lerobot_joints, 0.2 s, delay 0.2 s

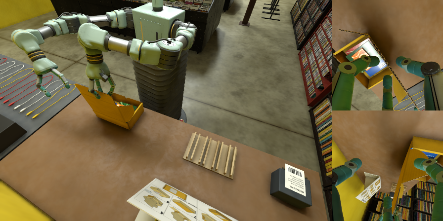R joints 96 26 -90 51 -88 92 9, 672 -136 264, 10 53 -84, -98 22 3, 103, tips 0 -59 147, 52 30 146, -51 30 147. L joints 101 21 -83 82 -136 122 30, 590 98 295, 20 4 -98, 96 19 21, 37, tips 0 26 147, 22 -13 147, -24 -14 147. Torso joints 416. Base. Camera 835 624 768, -53 -37 -76, -57 82 0
{"right_j1.pos": 96.3, "right_j2.pos": 26.2, "right_j3.pos": -89.8, "right_j4.pos": 51.2, "right_j5.pos": -88.0, "right_j6.pos": 91.5, "right_j7.pos": 9.2, "right_grip.pos": 72, "right_thumb_x.pos": 0.0, "right_thumb_y.pos": -59.2, "right_thumb_z.pos": 146.6, "right_index_x.pos": 51.7, "right_index_y.pos": 29.9, "right_index_z.pos": 146.4, "right_middle_x.pos": -51.0, "right_middle_y.pos": 29.6, "right_middle_z.pos": 146.6, "left_j1.pos": 100.5, "left_j2.pos": 20.5, "left_j3.pos": -82.9, "left_j4.pos": 82.4, "left_j5.pos": -135.6, "left_j6.pos": 122.1, "left_j7.pos": 30.2, "left_grip.pos": 26, "left_thumb_x.pos": 0.0, "left_thumb_y.pos": 25.9, "left_thumb_z.pos": 146.7, "left_index_x.pos": 22.3, "left_index_y.pos": -12.6, "left_index_z.pos": 147.0, "left_middle_x.pos": -23.7, "left_middle_y.pos": -13.7, "left_middle_z.pos": 146.5, "t1.pos": 415.7, "forward.pos": 0.0, "left.pos": 0.0, "turn_left.pos": 0.0}

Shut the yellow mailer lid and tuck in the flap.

{"right_j1.pos": 96.3, "right_j2.pos": 26.2, "right_j3.pos": -89.8, "right_j4.pos": 51.2, "right_j5.pos": -88.0, "right_j6.pos": 91.5, "right_j7.pos": 9.2, "right_grip.pos": 73, "right_thumb_x.pos": 0.0, "right_thumb_y.pos": -59.4, "right_thumb_z.pos": 146.6, "right_index_x.pos": 52.0, "right_index_y.pos": 30.2, "right_index_z.pos": 146.4, "right_middle_x.pos": -51.3, "right_middle_y.pos": 29.8, "right_middle_z.pos": 146.5, "left_j1.pos": 100.5, "left_j2.pos": 20.5, "left_j3.pos": -82.8, "left_j4.pos": 82.4, "left_j5.pos": -135.6, "left_j6.pos": 122.0, "left_j7.pos": 30.2, "left_grip.pos": 16, "left_thumb_x.pos": 0.0, "left_thumb_y.pos": 18.0, "left_thumb_z.pos": 146.7, "left_index_x.pos": 13.8, "left_index_y.pos": -8.1, "left_index_z.pos": 147.1, "left_middle_x.pos": -17.7, "left_middle_y.pos": -9.7, "left_middle_z.pos": 146.5, "t1.pos": 415.7, "forward.pos": 0.2, "left.pos": 0.0, "turn_left.pos": 0.0}
